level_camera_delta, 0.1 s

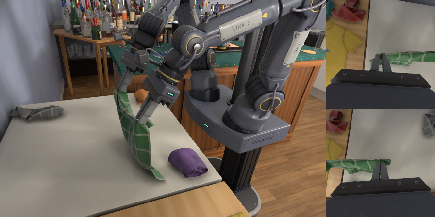R -125 296 661, -41 87 -29, -51 5 86, 2. L -43 297 476, -48 87 -12, -33 -5 94, 9. Base. Camera 1301, 2 49 87, 100 -4 0

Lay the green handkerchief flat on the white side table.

R480511491500500500498 L480511491500500500499 B500500500
